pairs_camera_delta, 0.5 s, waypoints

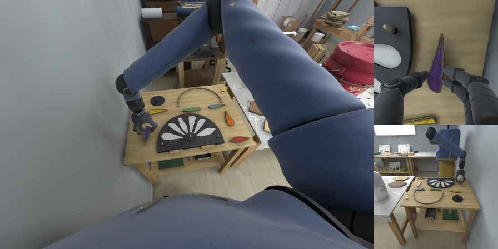R -257 41 810, -2 59 81, -100 6 -7, 32, tips 0 -28 176, 15 27 178, -15 27 178. Base. Head -4 54. Camera 724, 0 -59 -81

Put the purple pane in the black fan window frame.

position x=+101 y=-48 z=-17 rotation rx=+0.2 ry=-15.7 rz=-21.9 grip=-15 thumb thumb_x=+0 thumb_y=+20 thumb_z=-8 index index_x=+0 index_y=-17 index_z=-5 middle middle_x=+0 middle_y=-18 middle_z=-5
